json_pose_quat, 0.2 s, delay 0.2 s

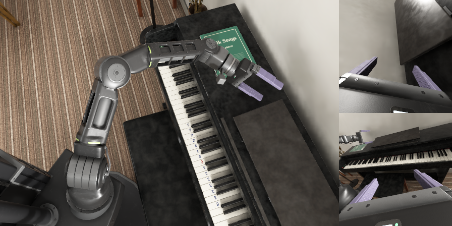R 348 -38 959, 31 80 -51, 91 -41 -8, 110. L 434 744 917, 95 2 -30, -30 -1 -95, 110. Camera 389 188 1762, -23 34 -91, 86 51 -3
{"right": {"position": [0.348, -0.038, 0.959], "rotation": [0.298, -0.741, -0.454, -0.395], "gripper": 0.110}, "left": {"position": [0.434, 0.744, 0.917], "rotation": [0.423, -0.579, 0.562, -0.413], "gripper": 0.110}}

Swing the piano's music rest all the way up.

{"right": {"position": [0.349, -0.038, 0.959]}, "left": {"position": [0.450, 0.753, 0.898], "rotation": [0.433, -0.573, 0.555, -0.420]}}
